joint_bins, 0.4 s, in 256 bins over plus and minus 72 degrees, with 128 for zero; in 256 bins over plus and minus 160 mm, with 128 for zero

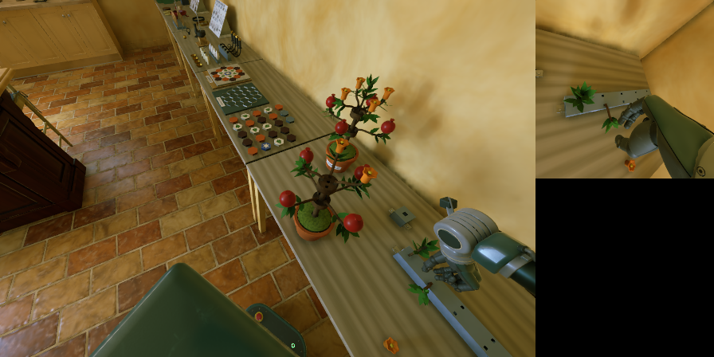R joints 76 55 -100 105 59 -94 130, 473 -272 1011, -15 14 -98, 22 -96 -17, 18, tips 15 30 124, 24 63 125, 6 63 125, -10 40 66, -22 39 60. Torso joints 881. Base. Camera 116 37 1595, 50 34 -79, 56 -83 0

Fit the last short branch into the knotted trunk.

121 125 132 102 144 129 155 47 128 128 128 128 128 128 128 128 128 128 128 128 128 128 128 127 128 128 128
